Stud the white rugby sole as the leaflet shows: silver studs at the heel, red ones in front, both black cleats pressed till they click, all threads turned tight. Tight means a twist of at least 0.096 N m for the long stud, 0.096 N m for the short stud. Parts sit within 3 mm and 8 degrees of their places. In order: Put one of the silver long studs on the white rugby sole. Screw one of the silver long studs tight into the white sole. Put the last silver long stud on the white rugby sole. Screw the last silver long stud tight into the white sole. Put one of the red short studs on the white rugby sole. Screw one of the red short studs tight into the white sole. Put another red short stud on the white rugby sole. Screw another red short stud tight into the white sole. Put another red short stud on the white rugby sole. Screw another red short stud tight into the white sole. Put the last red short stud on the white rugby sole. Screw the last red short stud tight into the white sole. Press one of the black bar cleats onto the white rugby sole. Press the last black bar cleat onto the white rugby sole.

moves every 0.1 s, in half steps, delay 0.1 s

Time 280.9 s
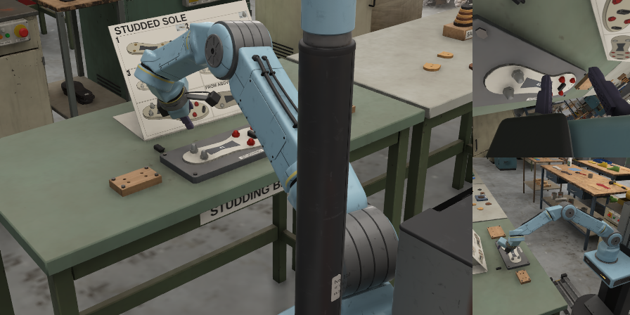C527 R466667615534581547481457588050e494597529

R422518482484456425500
R436524486481462432500
R455528490482468441500
R478528496488478457500
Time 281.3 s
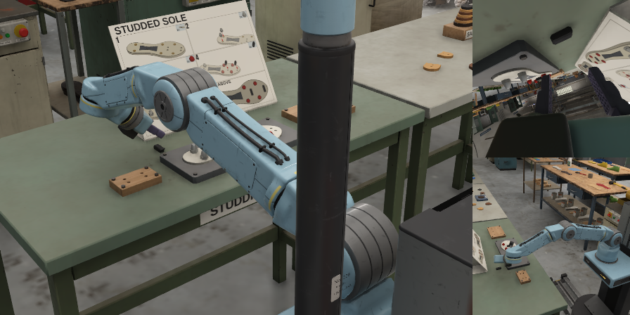C527 R453671612555566550444485581050e477613526

R492524497491488473500
R498514500495496488500
hold
hold
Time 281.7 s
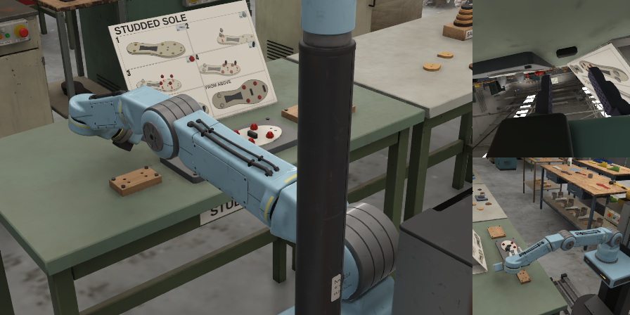C527 R451675611562559552436500577050e471626525

hold
R507508505
R511516511
R515524513
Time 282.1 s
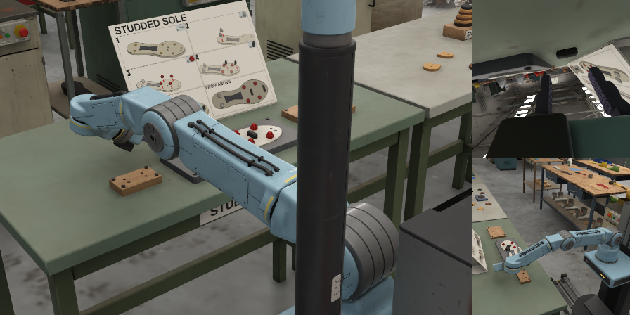C527 R452676612562559552436500577050e471626525

R513526513
R511522511
R509520509
R504518504
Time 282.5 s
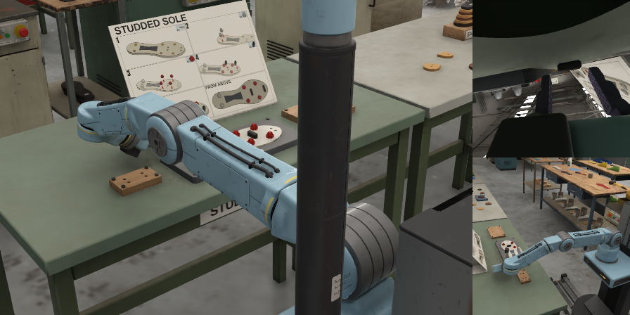C527 R455681615562559552436500577050e473630527

R500514502
hold
hold
hold
R500504500
